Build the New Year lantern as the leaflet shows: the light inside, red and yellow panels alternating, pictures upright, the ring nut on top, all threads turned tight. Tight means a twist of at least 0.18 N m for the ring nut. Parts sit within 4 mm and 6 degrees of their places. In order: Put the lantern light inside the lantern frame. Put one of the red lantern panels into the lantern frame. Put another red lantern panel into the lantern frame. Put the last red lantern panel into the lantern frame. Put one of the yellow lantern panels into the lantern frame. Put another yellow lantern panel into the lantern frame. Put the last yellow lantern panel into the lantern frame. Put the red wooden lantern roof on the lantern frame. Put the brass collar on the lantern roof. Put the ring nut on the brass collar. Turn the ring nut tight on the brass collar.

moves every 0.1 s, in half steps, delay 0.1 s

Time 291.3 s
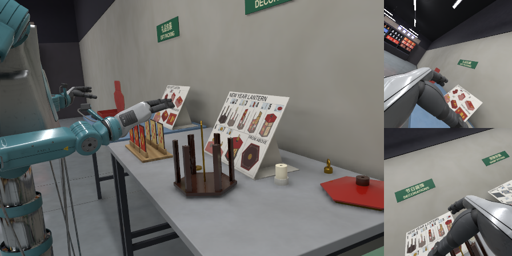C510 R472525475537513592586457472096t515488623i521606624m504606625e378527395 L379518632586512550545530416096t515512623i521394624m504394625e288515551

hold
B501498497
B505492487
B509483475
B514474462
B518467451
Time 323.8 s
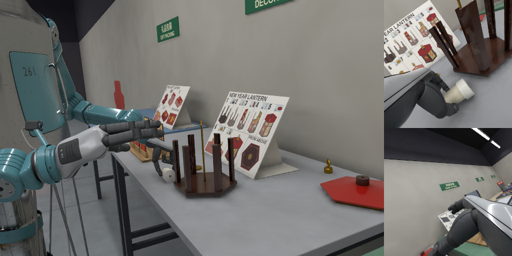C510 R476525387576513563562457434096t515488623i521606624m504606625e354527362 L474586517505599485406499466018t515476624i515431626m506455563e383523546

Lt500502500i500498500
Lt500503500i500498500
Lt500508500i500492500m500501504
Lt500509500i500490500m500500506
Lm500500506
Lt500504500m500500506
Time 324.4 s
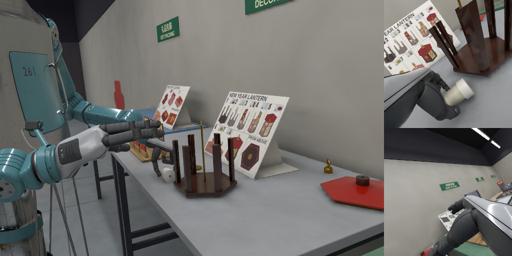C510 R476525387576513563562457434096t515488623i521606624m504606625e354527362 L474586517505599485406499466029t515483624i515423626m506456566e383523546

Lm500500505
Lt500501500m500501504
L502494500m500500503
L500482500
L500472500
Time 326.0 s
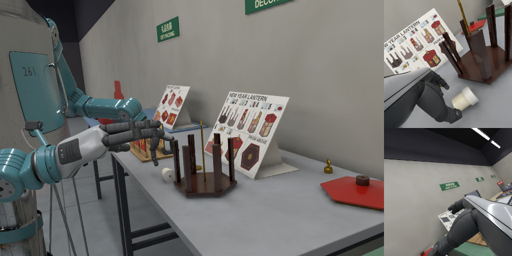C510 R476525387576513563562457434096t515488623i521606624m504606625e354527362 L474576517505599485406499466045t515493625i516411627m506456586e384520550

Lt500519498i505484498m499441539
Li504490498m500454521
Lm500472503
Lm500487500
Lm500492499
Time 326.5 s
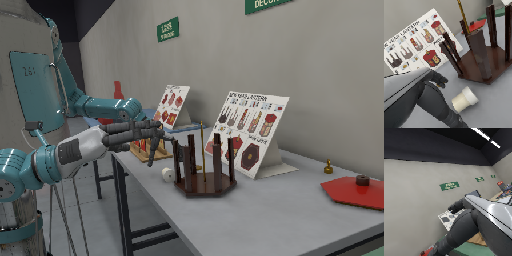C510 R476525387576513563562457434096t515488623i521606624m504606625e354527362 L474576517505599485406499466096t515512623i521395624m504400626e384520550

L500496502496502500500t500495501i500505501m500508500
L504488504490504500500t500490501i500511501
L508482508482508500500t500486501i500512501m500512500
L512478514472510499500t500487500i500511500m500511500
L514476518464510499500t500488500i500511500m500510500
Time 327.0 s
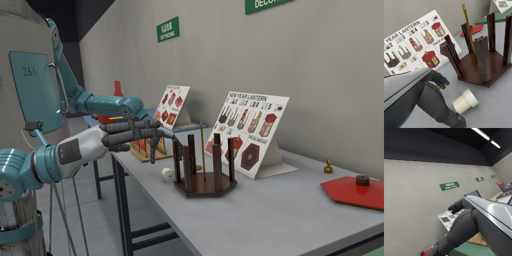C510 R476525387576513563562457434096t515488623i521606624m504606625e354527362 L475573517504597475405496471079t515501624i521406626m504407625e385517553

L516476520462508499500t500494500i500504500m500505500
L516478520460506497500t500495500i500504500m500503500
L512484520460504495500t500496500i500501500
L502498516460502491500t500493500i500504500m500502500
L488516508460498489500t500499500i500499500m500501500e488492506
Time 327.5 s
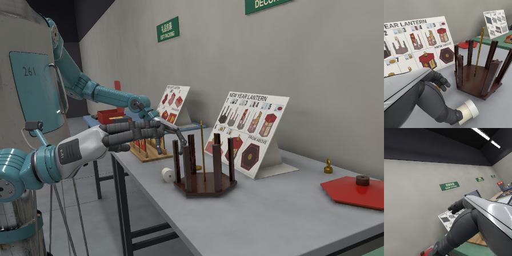C510 R476525387576513563562457434096t515488623i521606624m504606625e354527362 L479567521504583444403490479061t515490624i521414626m504415625e387505563

L480528504462494487500t500501500i500501500e466534475
L480532500464490485500e451570445
L480532498464490483500e451582423
L480532498466492483500e462580415
L484528498472492483500e479564422
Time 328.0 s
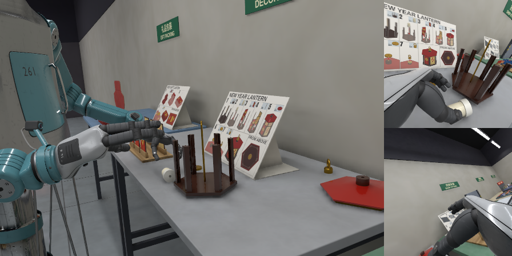C510 R476525387576513563562457434096t515488623i521606624m504606625e354527362 L475574521517558420403495475060t515490624i521415626m504415625e379515555

L488526496480494486500
L494518498488496490500
hold
hold
hold
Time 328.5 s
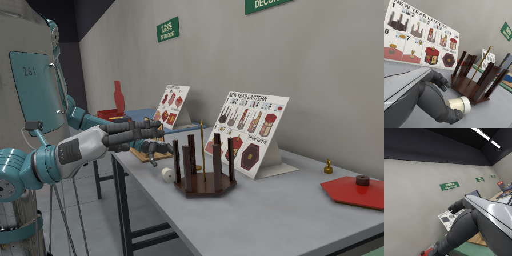C510 R476525387576513563562457434096t515488623i521606624m504606625e354526362 L473578521525545414404500472060t515490624i521415626m504415625e376525542

hold
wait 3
L502512496498500500500t500497500i500504500m500504500
L502524492t500495500i500502500m500502500
L504528488t500498500m500502500
L504526488t500498500i500501500m500501500
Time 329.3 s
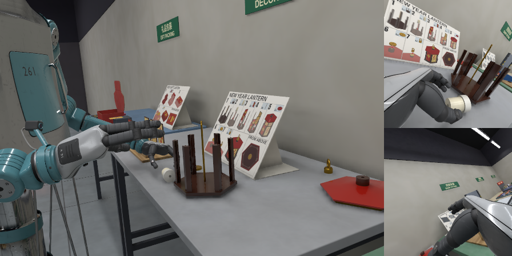C510 R476525387576513563562457434096t515488623i521606624m504606625e354526362 L473580520525544414404500472056t515488624i521418626m504418625e377526540

L504526488t501491499i500506499m500504499
L504524490t500499500i500501500m500501500
L502514494t500501500i500501500m500501500
hold
hold
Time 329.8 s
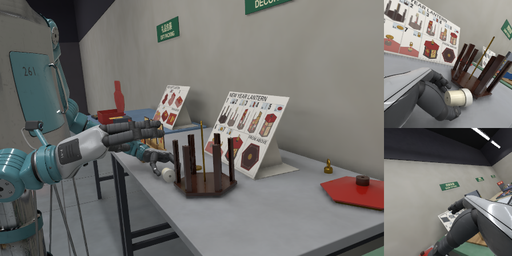C510 R476525387576513563562457434096t515488623i521606624m504606625e354526362 L474586517525544414404500472049t515484624i521420625m504420625e381529536

Lt500496500i500505500m500505500
L500502500
Li500505500m500505500
L500500500t500496500i500505500m500505500
Lt500496500i500505500m500505500
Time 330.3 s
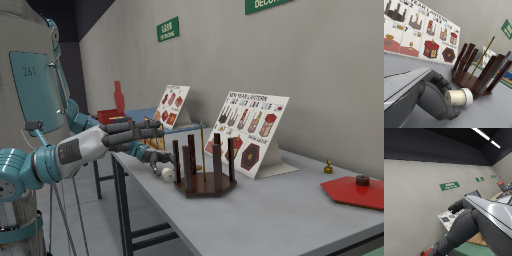C510 R476525387576513563562457434096t515488623i521606624m504606625e354526362 L474586517525545414404500472041t515482624i521426626m504426625e381529536

Li500505500m500505500
Lt500496500i500506500m500505500
Lt500496500i500506500m500505500
Lt500496500i500506500m500505500
Lt500501500i500501500m500505500
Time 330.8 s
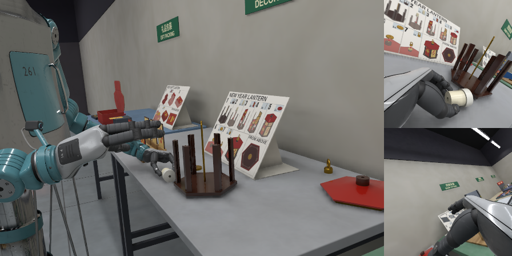C510 R476525387576513563562457434096t515488623i521606624m504606625e354526362 L474586517525545414404500472031t515478624i521432626m504432625e381529536

Lt500495499i500504499m500501499
Lt501488497i500507497m500502498
Lt501480495i499511496m500503498
Lt501480495i499511496m500505498
L500494500i499512497
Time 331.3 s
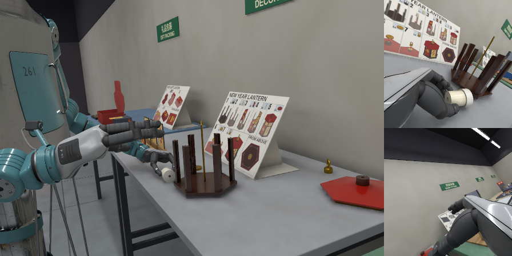C510 R476525387576513563562457434096t515488623i521606624m504606625e354526362 L474586517525545414404500472028t515477624i521434625m504433625e381529536

L500482500t502482496
L500472500
L500470500
L500476500
hold
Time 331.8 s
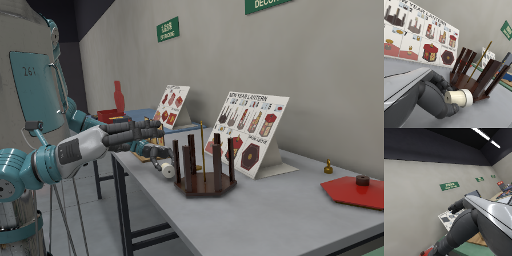C510 R476525387576513563562457434096t515488623i521606624m504606625e354526362 L474581517525545414404500472028t515476624i521434625m504433625e378527539

hold
hold
L500484500504502502500
L502468500510506502500
L502458500520512504500
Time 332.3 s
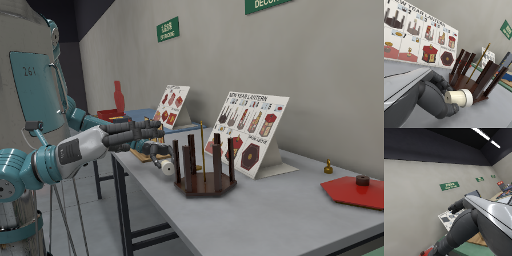C510 R476525387576513563562457434096t515488623i521606624m504606625e354526362 L474578517524547415404500473028t515476624i521433625m504433625e377526540

L504456498526518506500
L504456496530520505500e517434578
L504456496530520503500
L504456496532520503500
L506456496532522501500
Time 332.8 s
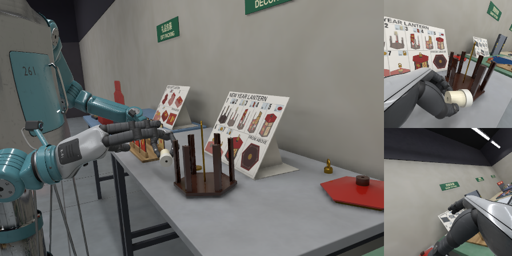C510 R476525387576513563562457434096t515488623i521606624m504606625e354526362 L474568517509567427401501489028t515476624i521433625m504433625e379512557

L506454496532522499500
L506454496532520499500
L506452494532520499500
L506452494532520497500
L506450492532520495500
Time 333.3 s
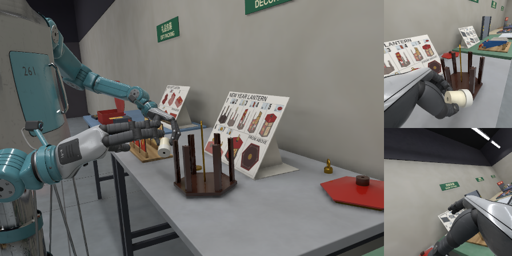C510 R476525387576513563562457434096t515488623i521606624m504606625e354526362 L475556516498586449400502508028t515476624i521433625m504433625e388496568

L508448492532520495500
L510446490532520493500
L510444490532520491500
L512440488532520491500
L516436486532518491500
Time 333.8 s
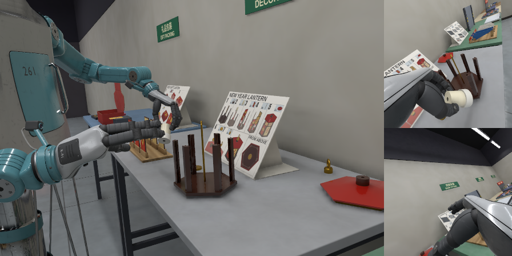C510 R476525387576513563562457434096t515488623i521606624m504606625e354526362 L478543515497597477404503526028t515476624i521433625m504433625e393491570

L520432482532518489500
L524428478532518487500
L533424471532518487500
L543424463532516487500
L555428453532516487500
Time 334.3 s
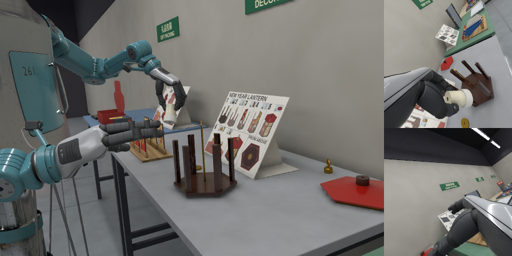C510 R476525387576513563562457434096t515488623i521606624m504606625e354526362 L486523510508599508410503544028t515476624i521433625m504433625e410494565

L563434443532514485500
L569450431532512485500
L571468425532510485500
L563502425528510485500
L549532433524508488500
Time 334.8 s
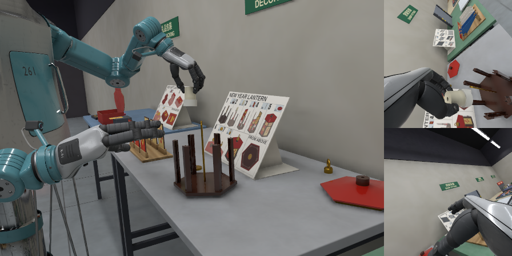C510 R476525387576513563562457434096t515488623i521606624m504606625e354526362 L502512495521593532415501553028t515476624i521433625m504433625e433496550

L525550458516504492500
L508548484508502494500
L500532498
hold
L500504500
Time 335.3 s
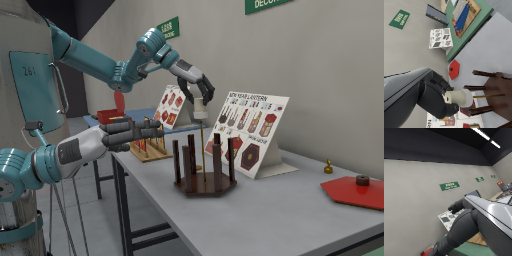C510 R476525387576513563562457434096t515488623i521606624m504606625e354526362 L507521488527588540417500555028t515476624i521433625m504433625e438500540

hold
hold
hold
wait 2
L500506500504500500500
L500510500506500500500
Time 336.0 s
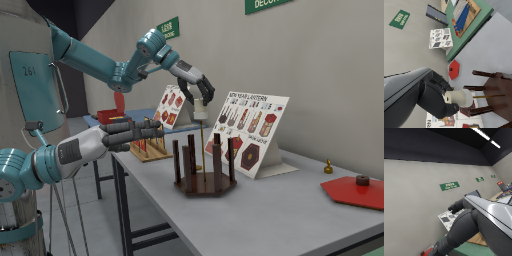C510 R476525387576513563562457434096t515488623i521606624m504606625e354526362 L507521488527588540417500555028t515476624i521433625m504433625e438500540

L500508500
L500506500
L500506500
L500508500
L500510500
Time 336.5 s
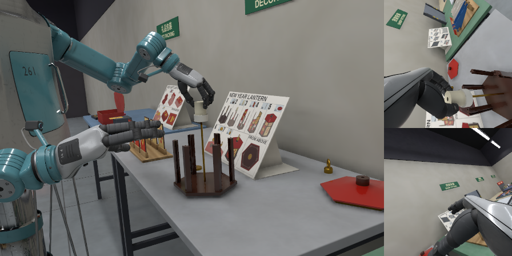C510 R476525387576513563562457434096t515488623i521606624m504606625e354526362 L507523488527587542417499555028t515476624i521433625m504433625e438501540

L500510500t503482496m500505499
L500506500
hold
hold
hold
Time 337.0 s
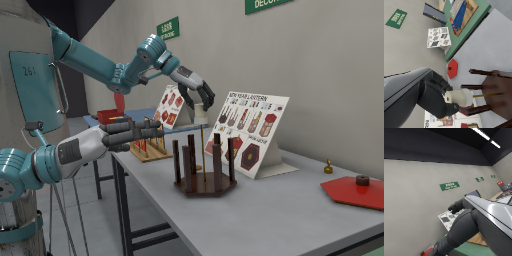C510 R476525387576513563562457434096t515488623i521606624m504606625e354526362 L507525488527587542417499555028t516476624i521433625m504433625e437502540

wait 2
L500518500
L500540500
L498564500502500500500
L500574500
L500582498
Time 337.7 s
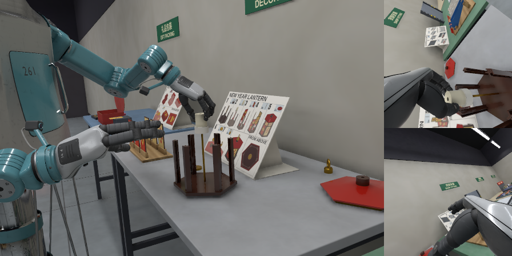C510 R476525387576513563562457434096t515488623i521606624m504606625e354526362 L507537488527586543417498555028t516476624i521433625m504433625e434506540

L500582500
L498582500
L498582500502500500500e486522492
L500580500e488520488
L500578500e486522486
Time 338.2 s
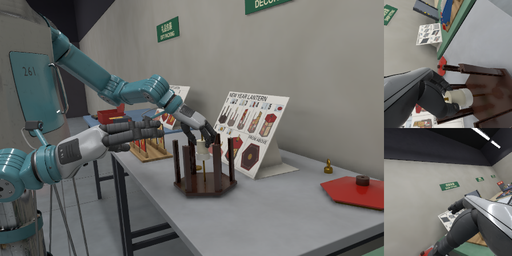C510 R476525387576513563562457434096t515488623i521606624m504606625e354526362 L507556488527586544417498555028t516476624i521433625m504433625e430512538

L500572498e486520484
L500566500t501482495
L500548500
L498532500t500487497i500510498m500504499
L500516500t500496499i500503499m500501499
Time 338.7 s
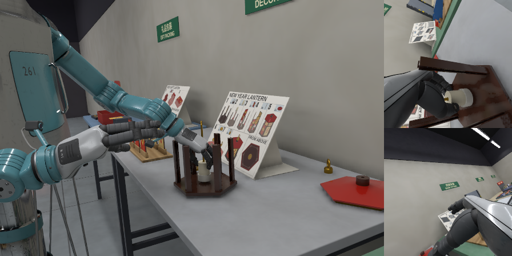C510 R476525387576513563562457434096t515488623i521606624m504606625e354526362 L507572488527586544417498555028t516476624i521433625m504433625e427517534

L500506500t500501500i500499500m500499500
Lt501501500
Lt501501500i500498500m500498500
Lt501502500i500497500m500497500
Lt500505500i500493500m500493500
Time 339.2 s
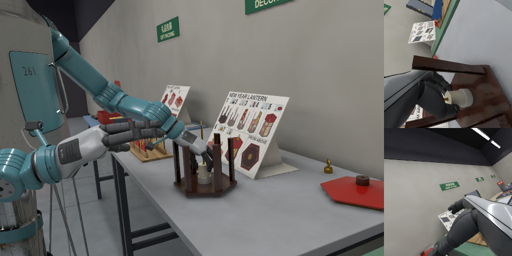C510 R476525387576513563562457434096t515488623i521606624m504606625e354526362 L507573488527586544417498555033t516479624i521431626m504431625e426517533

Lt500506500i500493500m500493500
Lt499503500
hold
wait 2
Le494508496
Le482524484
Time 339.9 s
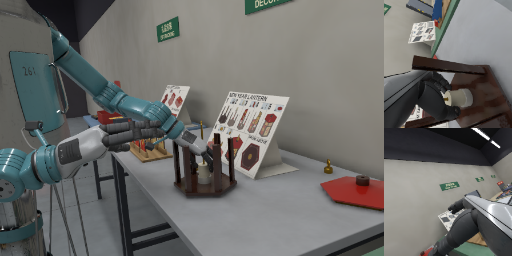C510 R476525387576513563562457434096t515488623i521606624m504606625e354526362 L507573488527586544417498555044t515483624i521424626m504424625e426517533

Le469534473
Le465536467
L500500500e465536463
Le467536459
Le467532455
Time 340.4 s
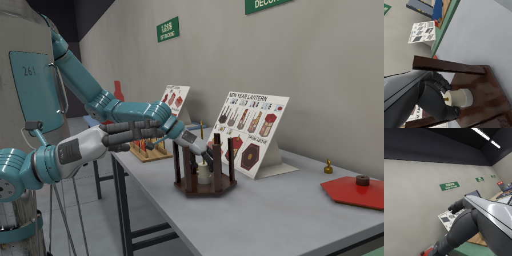C510 R476525387576513563562457434096t515488623i521606624m504606625e354526362 L507573488527586544417498555044t515483624i521424626m504424625e419525527

Le475522462
hold
hold
hold
hold
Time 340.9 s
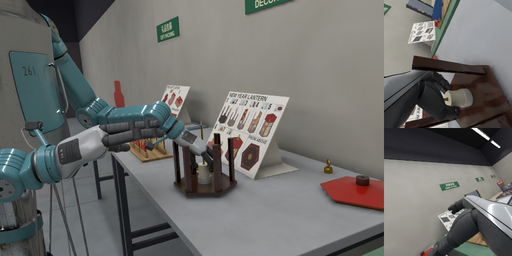C510 R476525387576513563562457434096t515488623i521606624m504606625e354526362 L507573488527586544417498555044t515483624i521424626m504424625e414529520

L500480500
L500456500
L500428502
L500408500
L500394500
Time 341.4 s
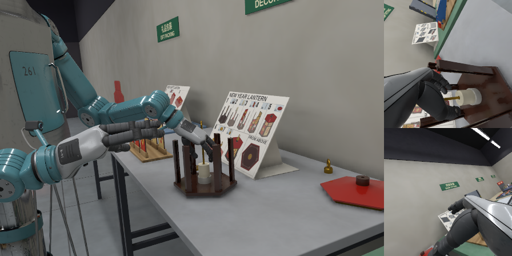C510 R476525387576513563562457434096t515488623i521606624m504606625e354526362 L507563488527586544417498555044t515483624i521424626m504424625e416529522

L500390502t500496500i500503500m500503500
L504394512502496500500t500490500i500509500m500508500
L509406528500490500500t500497500i500502500m500501500
L511440562500480500500t500492499i500505499m500502499
L510474592500472500500t500498500i500504500m500504500
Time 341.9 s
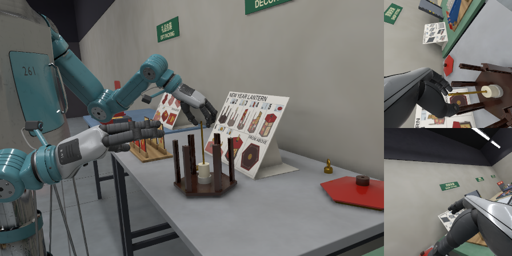C510 R476525387576513563562457434096t515488623i521606624m504606625e354526362 L508536492525586545414499552033t515477624i521429626m504428625e424524524

L498500606500466500500t500496500m500505500
L484510608500464500500t500497500i500504500
L472514605500464500500t500499500m501500500
L464514601500466500500t500492498i500506498m500503499
L456514599502466498500t500499500i500501500m500502500
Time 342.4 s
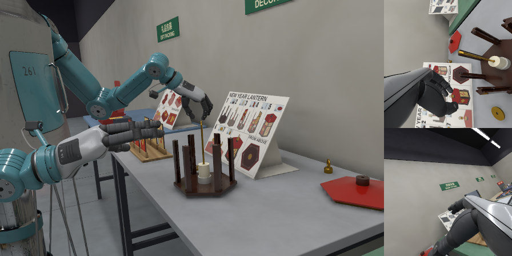C510 R476525387576513563562457434096t515488623i521606624m504606625e354526362 L504537519511586550403499524024t515472624i521434625m504432625e419522532

L448512597502466498500t500497500i500502500m500501500
L442510591502468498500t501493498i500505499m500503499
L438510589502468498500t500500501i499500500m500501500
L434510585502470498500t500503501i500498501
L430508583504472498500
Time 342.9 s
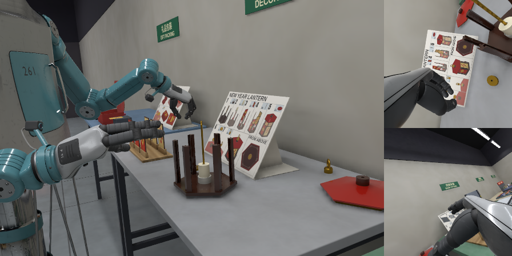C510 R476525387576513563562457434096t515488623i521606624m504606625e354526362 L488540546497586552400501492017t515468624i521437625m504435625e402523543

L425506579504474498500
L423504577504476496500
L419504574504478496500
L417504572504480498500
L415506570504482498500
